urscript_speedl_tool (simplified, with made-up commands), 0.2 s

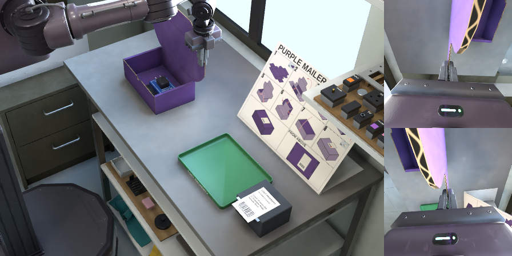R 43 1079 1433, 0 100 0, 86 0 51, 2. L -131 1078 1727, 0 100 0, -86 0 -51, 2. Base. Camera 1282, 1 69 72, 100 -1 0

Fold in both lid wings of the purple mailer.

right: speedl(in_tool([-0.001, -0.014, -0.001, 0.01, 0.00, 0.30]), a=5)
right: rq_move(255)
left: speedl(in_tool([0.002, 0.017, 0.001, -0.02, 0.00, -0.31]), a=5)
left: rq_move(254)
set_base([0.000, 0.000, 0.00])
